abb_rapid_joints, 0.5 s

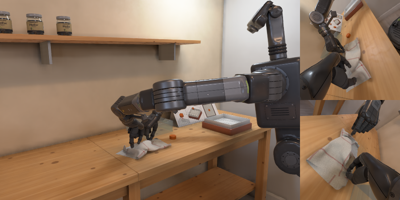R joints 82 0 -82 45 91 -50 -45, 629 98 719, 12 -2 -99, 19 98 0, 0, tips 15 40 123, 17 54 124, 6 45 63, -10 43 56, -22 42 51. L joints 97 51 -104 72 130 -56 -83, 581 276 761, 14 1 -99, -8 100 0, 21, tips 15 -22 125, 15 -73 125, 7 -43 74, -10 -40 66, -21 -39 59. Torso joints 182. Base. Camera -83 1072 1156, 58 -80 -18, -81 -58 -2
T_ROB_R: MoveAbsJ [82.0,-0.2,-81.7,44.6,91.4,-49.8,-44.8], vmax, fine, tool0;
T_ROB_R: g_MoveTo 0.0;
T_ROB_R: Set_thumb [15.1,40.4,123.1];
T_ROB_R: Set_index [16.6,54.2,124.0];
T_ROB_R: Set_middle [6.4,45.2,62.7];
T_ROB_R: Set_ring [-10.4,43.2,55.8];
T_ROB_R: Set_little [-21.9,41.8,51.2];
T_ROB_L: MoveAbsJ [97.0,50.8,-104.1,72.3,130.2,-55.7,-83.4], vmax, fine, tool0;
T_ROB_L: g_MoveTo 21.3;
T_ROB_L: Set_thumb [15.3,-21.7,124.5];
T_ROB_L: Set_index [15.1,-72.5,125.3];
T_ROB_L: Set_middle [6.5,-43.5,73.7];
T_ROB_L: Set_ring [-9.7,-39.8,65.7];
T_ROB_L: Set_little [-21.4,-38.7,59.1];
Set_torso [181.8];
Set_base [0.0,0.0,0.0];

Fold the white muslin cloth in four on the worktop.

T_ROB_R: MoveAbsJ [81.9,-0.3,-81.7,44.4,91.4,-49.8,-44.9], vmax, fine, tool0;
T_ROB_R: Set_thumb [15.7,47.2,120.8];
T_ROB_R: Set_index [17.5,48.1,121.7];
T_ROB_R: Set_middle [6.3,44.4,63.4];
T_ROB_R: Set_ring [-10.7,43.5,55.5];
T_ROB_R: Set_little [-21.4,41.7,51.2];
T_ROB_L: MoveAbsJ [97.9,52.9,-106.3,76.5,129.4,-53.4,-78.5], vmax, fine, tool0;
T_ROB_L: g_MoveTo 21.5;
T_ROB_L: Set_thumb [15.6,-20.9,124.4];
T_ROB_L: Set_index [14.9,-72.6,124.8];
T_ROB_L: Set_middle [6.5,-43.5,73.8];
T_ROB_L: Set_ring [-9.7,-40.0,65.1];
T_ROB_L: Set_little [-21.2,-38.7,59.1];
Set_base [0.1,0.1,0.0];
